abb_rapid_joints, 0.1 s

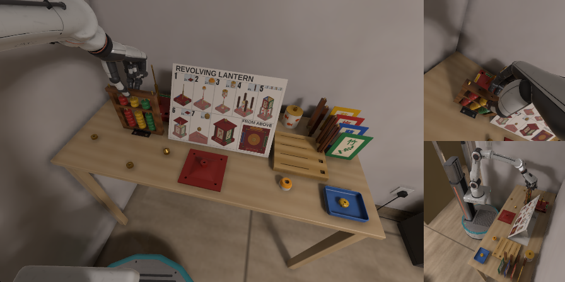R joints -2 10 95 -27 46 12, 702 0 214, 0 -1 -100, 97 -24 1, 24, tips 21 42 176, 34 87 179, 9 88 178, -15 61 79, -31 60 72. Torso joints 373. Camera 107 -293 622, 66 -1 -75, 2 -100 3
MoveAbsJ [-1.5,9.8,95.4,-27.4,45.9,12.2], vmax, fine, tool0;
g_MoveTo 23.8;
Set_thumb [20.6,42.0,176.3];
Set_index [34.2,86.5,178.6];
Set_middle [9.4,87.8,177.8];
Set_ring [-14.6,60.9,79.5];
Set_little [-31.3,59.8,72.0];
Set_torso [372.9];

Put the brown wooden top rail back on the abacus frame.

MoveAbsJ [-1.5,9.4,94.1,-27.4,47.9,10.9], vmax, fine, tool0;
g_MoveTo 42.3;
Set_thumb [21.1,30.9,176.2];
Set_index [34.2,100.1,178.0];
Set_middle [9.4,99.4,177.8];
Set_ring [-14.6,58.9,84.5];
Set_little [-30.8,57.8,76.0];
